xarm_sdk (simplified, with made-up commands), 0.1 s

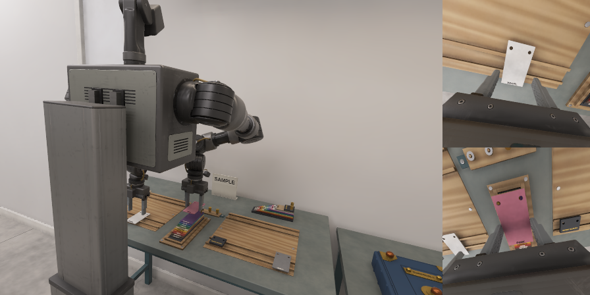R 353 -46 951, 0 0 -100, 6 -100 0, 57. L 251 197 906, 0 0 -100, 6 -100 0, 68. Base. Camera -495 -549 1437, 89 41 -21, 43 -90 7
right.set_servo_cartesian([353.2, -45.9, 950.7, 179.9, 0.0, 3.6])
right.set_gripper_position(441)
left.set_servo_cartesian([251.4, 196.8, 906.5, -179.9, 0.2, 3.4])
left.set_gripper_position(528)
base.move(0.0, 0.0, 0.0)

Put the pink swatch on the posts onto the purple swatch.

right.set_servo_cartesian([352.2, -43.9, 943.7, 180.0, 0.0, 3.6])
right.set_gripper_position(363)
left.set_servo_cartesian([251.4, 196.0, 906.6, -179.9, 0.2, 3.4])
base.move(0.1, 0.0, 0.0)
